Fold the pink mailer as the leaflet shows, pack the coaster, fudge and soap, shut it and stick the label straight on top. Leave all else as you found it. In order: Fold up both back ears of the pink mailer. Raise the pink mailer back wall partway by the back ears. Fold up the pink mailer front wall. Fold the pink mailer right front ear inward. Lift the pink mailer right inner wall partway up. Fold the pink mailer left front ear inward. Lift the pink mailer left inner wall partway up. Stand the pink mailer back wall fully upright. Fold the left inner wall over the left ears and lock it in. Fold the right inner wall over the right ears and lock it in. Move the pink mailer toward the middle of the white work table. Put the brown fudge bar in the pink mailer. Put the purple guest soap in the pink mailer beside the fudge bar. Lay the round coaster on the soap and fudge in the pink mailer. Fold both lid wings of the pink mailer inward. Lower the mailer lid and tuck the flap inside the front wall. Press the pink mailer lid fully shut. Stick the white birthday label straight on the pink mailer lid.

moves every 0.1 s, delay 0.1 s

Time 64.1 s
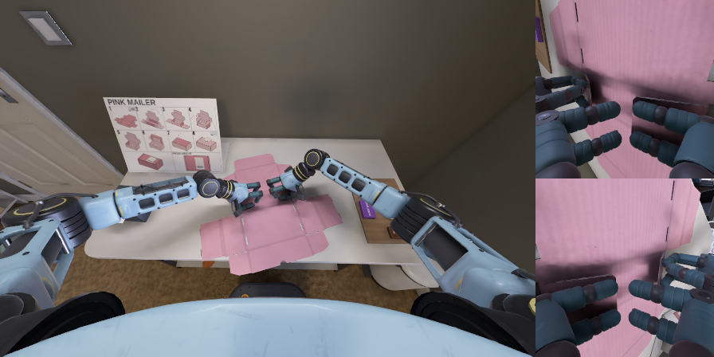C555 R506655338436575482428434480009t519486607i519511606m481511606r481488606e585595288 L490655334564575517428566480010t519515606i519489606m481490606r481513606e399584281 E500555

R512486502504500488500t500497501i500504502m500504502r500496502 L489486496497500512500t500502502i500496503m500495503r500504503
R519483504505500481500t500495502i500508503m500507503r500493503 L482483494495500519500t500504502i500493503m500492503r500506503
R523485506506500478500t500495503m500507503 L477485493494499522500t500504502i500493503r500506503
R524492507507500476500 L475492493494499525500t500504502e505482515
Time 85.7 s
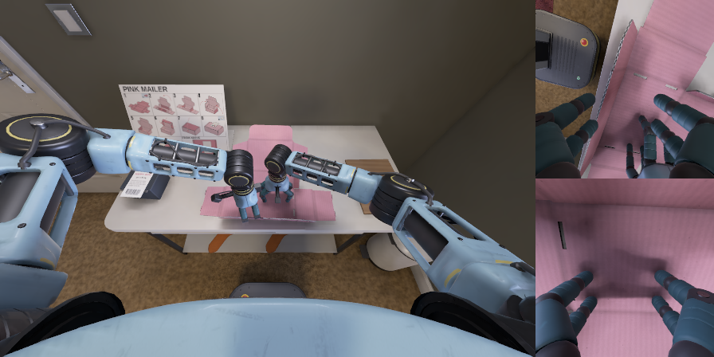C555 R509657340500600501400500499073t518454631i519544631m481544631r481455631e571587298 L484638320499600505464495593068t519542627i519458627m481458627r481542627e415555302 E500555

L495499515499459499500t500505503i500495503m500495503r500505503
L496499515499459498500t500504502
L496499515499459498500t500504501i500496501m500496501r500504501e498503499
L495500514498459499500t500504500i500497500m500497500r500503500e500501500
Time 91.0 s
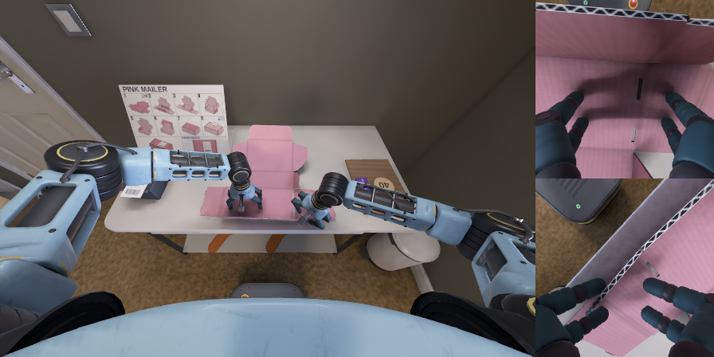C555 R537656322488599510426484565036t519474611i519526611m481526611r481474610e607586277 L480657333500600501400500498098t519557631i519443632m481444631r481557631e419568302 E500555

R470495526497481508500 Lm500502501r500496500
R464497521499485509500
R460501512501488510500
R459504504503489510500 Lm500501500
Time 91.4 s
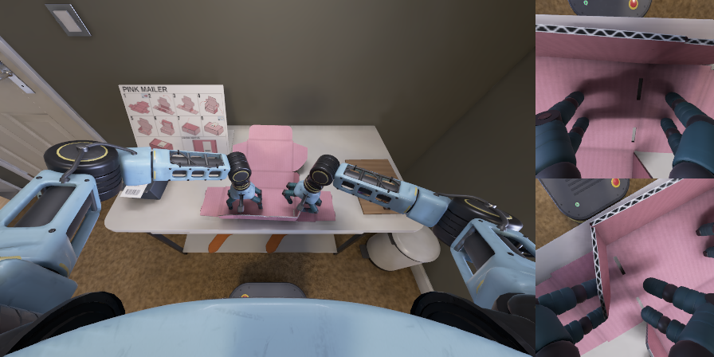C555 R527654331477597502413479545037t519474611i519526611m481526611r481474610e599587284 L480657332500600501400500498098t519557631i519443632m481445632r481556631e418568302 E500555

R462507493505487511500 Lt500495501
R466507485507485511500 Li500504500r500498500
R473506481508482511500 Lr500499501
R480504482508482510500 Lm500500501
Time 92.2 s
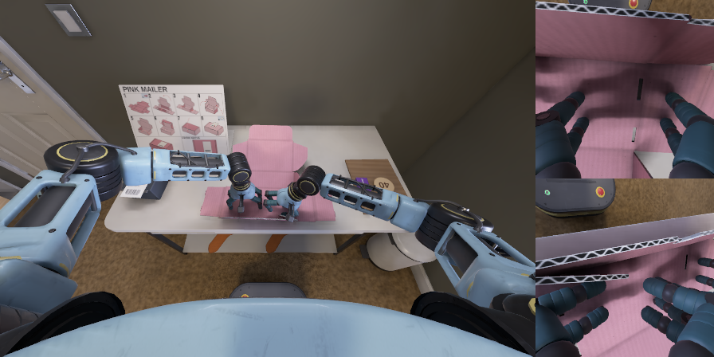C555 R508657326457590502411457513036t519474611i519526611m481526611r481474610e595592284 L480657333500600501400500498096t519557631i519444631m481445632r481555631e419568302 E500555

R525498520492519489500 Lm500498499r500501500
R532496520492518488500
R539495512494515489500e510487503
R539490503496512490500 Li500502501m500498500r500502501
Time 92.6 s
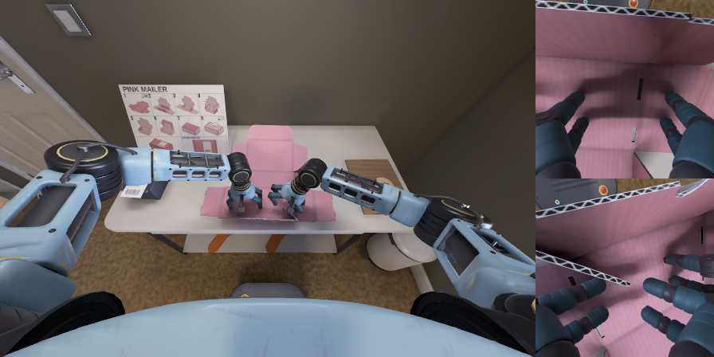C555 R516657331467594501411468534036t519474611i519526611m481526611r481474610e594591286 L480657332500600501400500498096t519557631i519444631m481444631r481555631e419568302 E500555

R532477491498508493500 Lr500502500
R521465485499505495500
R511458483 Lt500497502
R504462485 Li500501501r500502500
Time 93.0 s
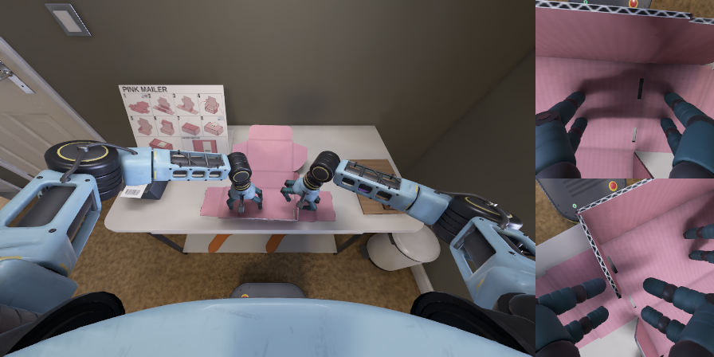C555 R527650330476597502414478545036t519474611i519526611m481526611r481474610e601585284 L480657332500600501400500498095t519556631i519444631m481442631r481556632e419568302 E500555

R500474491 Lt500497501
Lt500498501
Lt500499500i500502500m500501500r500499500
Lt500497500i500507501m500508501r500493501
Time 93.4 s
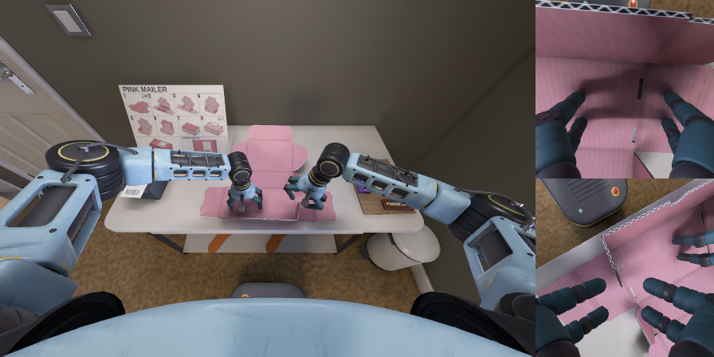C555 R529640326477597502414479546036t519474611i519526611m481526611r481474610e605582283 L480657332500600500400500498095t518556632i519444631m481442631r481558632e419568302 E500555

Lt500493501i500513502m500514502r500487502
L499508497t500493501i500511502m500513502
Lt500495501i500508502m500508502r500491502
Lt500497501i500505501m500504501r500494501
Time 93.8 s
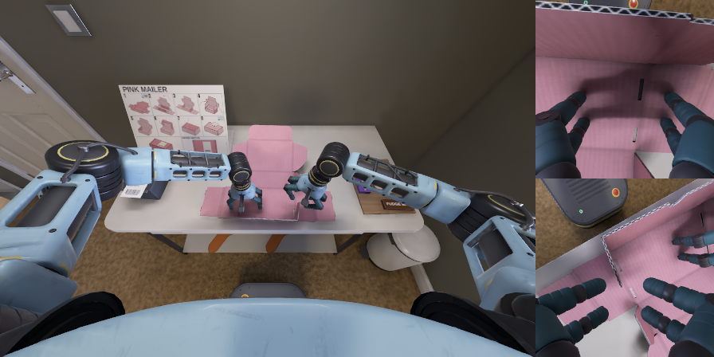C555 R529640326477597501414479546036t519474611i519526611m481526611r481474610e604582283 L480657332500600501400500498093t518555631i519446631m481446632r481555632e419568302 E500555

R499500501 Li500503501m500502501r500496501
Lt500499500i500502500m500501500r500497500
Li500501500r500498500
R499500500 Li500500501m500499500r500499500
Lt500500501
Li500499500r500500501
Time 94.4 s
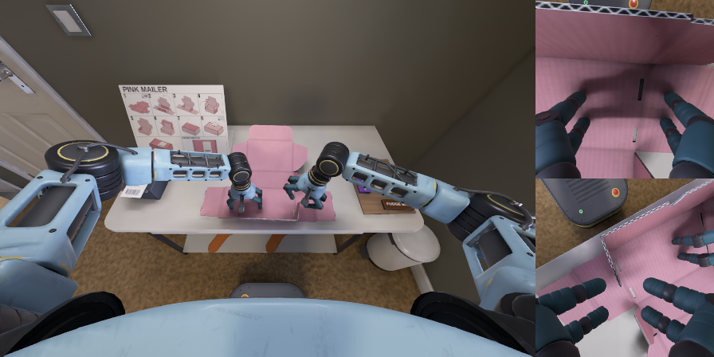C555 R529640327477597501414479546036t519474611i519526611m481526611r481474610e604582284 L480657332500600501400500498094t518555631i519445631m481446631r481555631e419568302 E500555

R509503500500496499500 Lt500501500m500499500r500501500
R523508501501490498500
R540514502503484497500
R551519502504480496500
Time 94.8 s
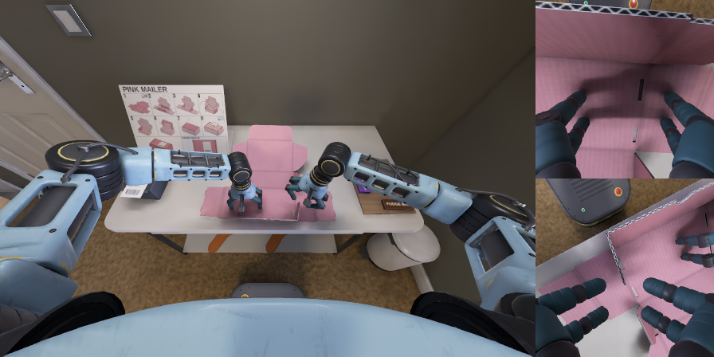C555 R532641327478598501411480542036t519474611i519526611m481526611r481474610e606581282 L480657332500600501400500498094t518556631i519446631m481445632r481556632e419568302 E500555

R557522502504477495500
R559523502504476494500
R550527502504480495500
R535534501503486496500
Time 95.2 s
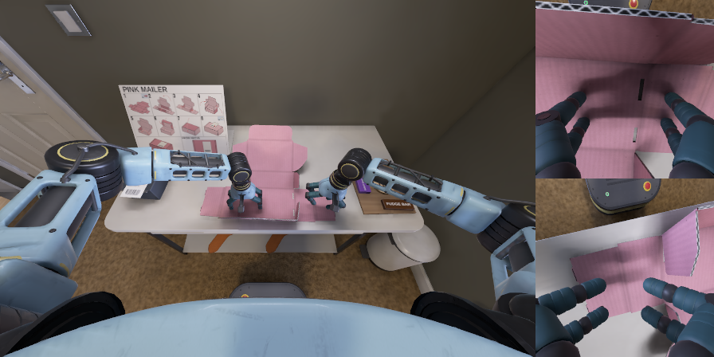C555 R550648328482598500403483517036t519474611i519526611m481526611r481474610e613578275 L480657332500600501400500498094t518556631i519446631m481446632r481556631e418568302 E500555

R518536501
R506533501500497498500
R500523500500499499500
hold
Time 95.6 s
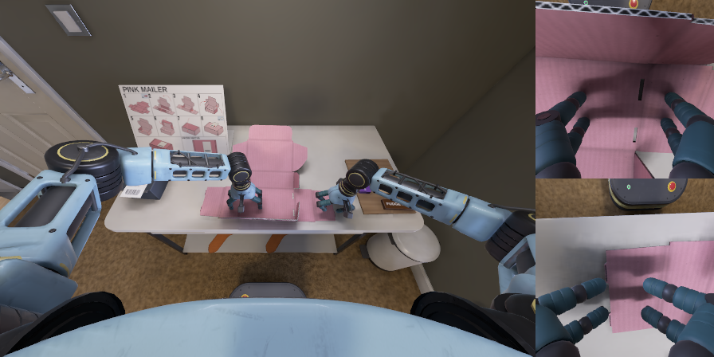C555 R560660328486599500401485504036t519474611i519526611m481526611r481474610e614580273 L480657332500600501400500498094t518556631i519446631m481446632r481556631e418568302 E500555

R496504500
R492502500t500499501r500499501e497500505
R488502500
R486502500
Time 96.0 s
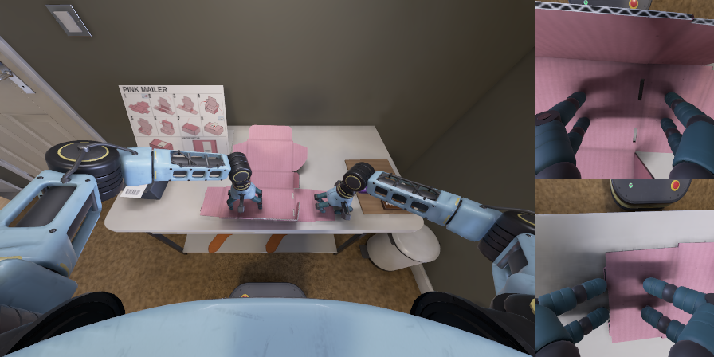C555 R559662329487599500401487503036t519474610i519526611m481526611r481475610e613581274 L480657333500600501400500498094t518556631i519446631m481446632r481556631e419568302 E500555

R486502500r500499501
R487503500t500499501
R488500500
R489494500t500501499
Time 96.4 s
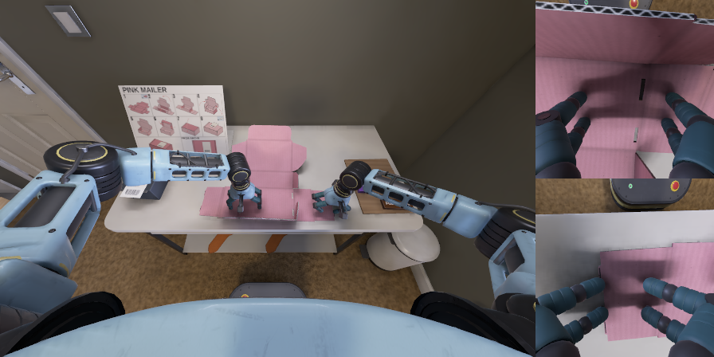C555 R557661329487599500401487503038t519472612i519526611m481526611r481473611e611581276 L479657333501600501400501498094t518557631i519447631m481447632r481557631e417568302 E500555

R489487500
R489478500t500502499i500498499m500498499r500502499 Li500498500
R487473500t500506498i500493497m500493497r500507497
R484473500501501502500t500510495i500488494m500488494r500512494 Lm500499500
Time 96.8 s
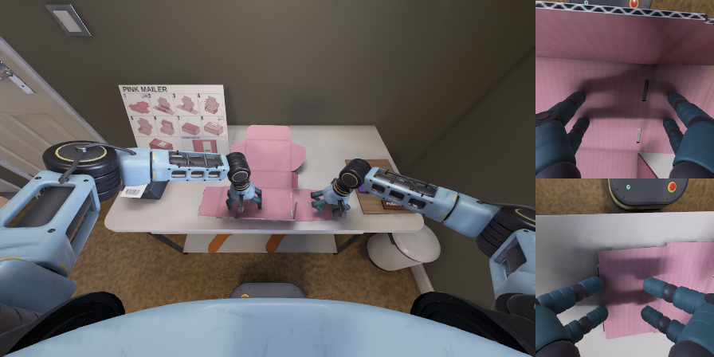C555 R555658329487599500401487503040t519470614i519526611m481526611r481473611e612580275 L479657332501600501400501498098t518559630i519445631m481445631r481559631e418568301 E500555

R481475500500500503500t500511495i500488494m500488494r500512494
R479477500500500505500t500504497i500505503m500506503r500495502
R485479500t500503497
R497479500i500510505
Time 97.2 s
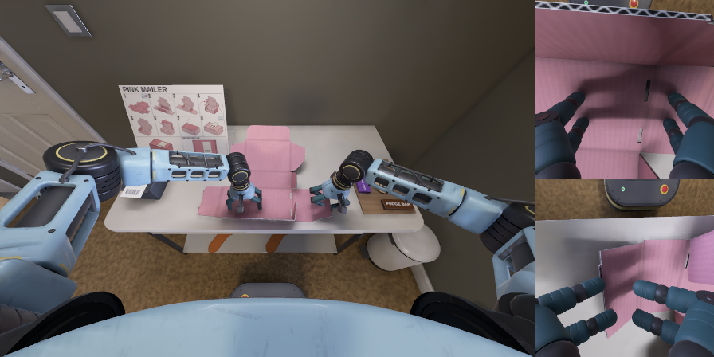C555 R551649329485599500401485503027t519473611i519516606m481516606r481484606e612578276 L479657333501600501400501498099t518560630i519444631m481445631r481559631e418568302 E500555

R506483499t500501499m500505502
R507489499500501500500t500499501
R511502499500501502500
R520515500500500505500i500501500
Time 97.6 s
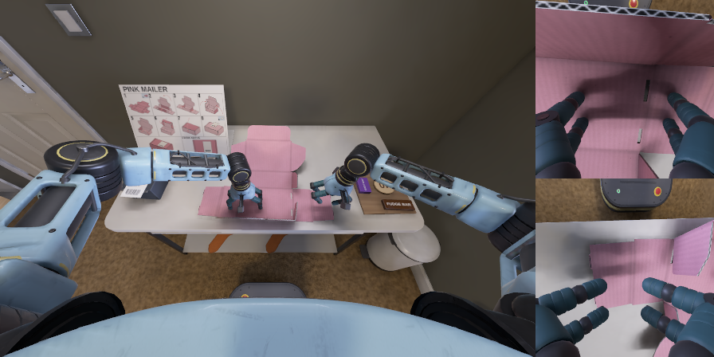C555 R552643329482598501402482503035t519475610i519525611m481526611r481474611e615576275 L480657332501600501400501499099t518559630i519444631m481444631r481559631e418568302 E500555

R527530499500500510500
R528540499501500515500
R514539499501500516500
R493529500501500514500
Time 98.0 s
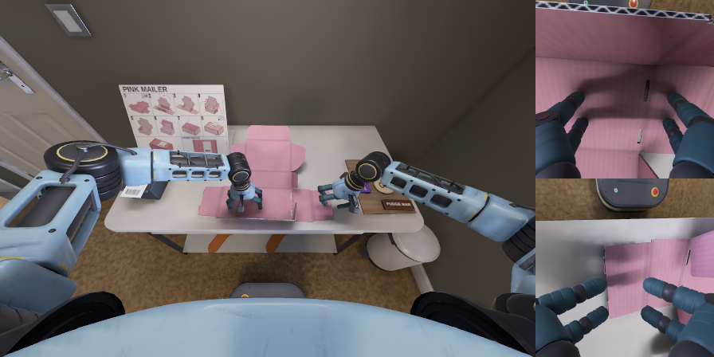C555 R559651328472596500404472503036t519474611i519526611m481526611r481474611e618576270 L480657332501600501400501498099t518559630i519444631m481444631r481559631e418568302 E500555

R477509501501500510500
R473489501
R476472501501500503500
R473462501e502490506
